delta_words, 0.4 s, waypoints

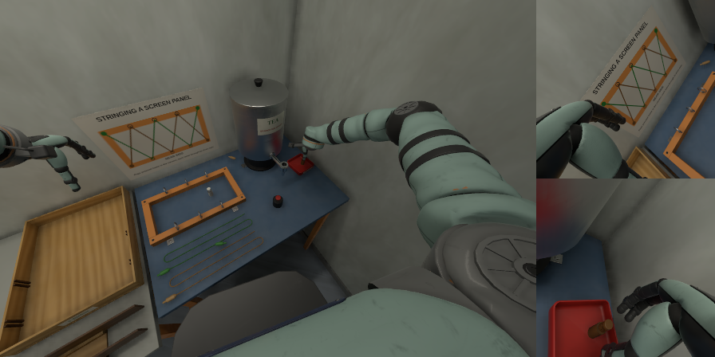R 177 570 592, 0 100 1, 22 -1 98, 38, tips 12 14 104, 20 65 105, 5 65 105. L -412 310 263, 0 100 0, 30 0 -95, 81, tips 13 10 103, 18 -89 104, 3 -90 105. Head -17 49. Camera 666, 1 79 62, 100 -2 0

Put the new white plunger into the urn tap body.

R left 41 up 76 near 131 ccw 15 open 17t500492500i500508500m500507500 L right 0
